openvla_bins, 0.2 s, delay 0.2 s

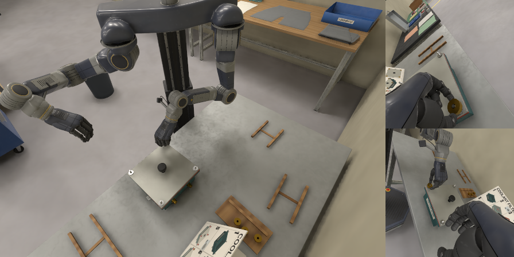R -436 20 794, 5 65 76, 100 0 -6, 40, tips 15 19 124, 21 74 126, 4 74 125, -13 75 122, -28 76 109. L -138 68 989, 5 64 76, 65 -60 46, 10, tips 10 -31 124, 19 -68 125, 6 -45 70, -10 -42 63, -22 -41 56. Base. Camera 916, -5 -65 -76

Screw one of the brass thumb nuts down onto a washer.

128 128 128 128 128 128 106 128 128 128 128 128 128 128 128 128 128 128 128 128 128 128 128 128 128 128 128 128 0 127 127 128 129 129 128 128 128 128 128 128 128 128 128 128 128 128 128
